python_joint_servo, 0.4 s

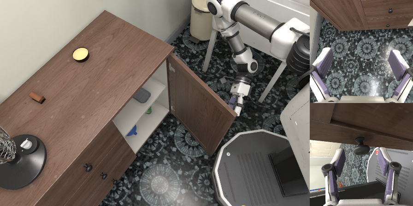R joints 81 63 130 -101 55 -163, 212 -253 668, 44 80 -41, 16 -52 -84, 60. L joints 136 17 109 119 -22 0, 655 259 881, 64 -34 -68, -66 -71 -26, 96. Torso joints 547. Camera 536 122 1638, 2 -44 -90, -99 13 -8
right.servo_j([1.415, 1.101, 2.269, -1.762, 0.968, -2.854])
right.gripper.move(0.060)
left.servo_j([2.366, 0.291, 1.902, 2.081, -0.376, 0.004])
left.gripper.move(0.096)
torso.move(0.547)

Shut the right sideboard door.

right.servo_j([1.342, 0.902, 2.264, -1.621, 1.132, -2.920])
right.gripper.move(0.053)
left.servo_j([2.368, 0.292, 1.905, 2.084, -0.376, -0.002])
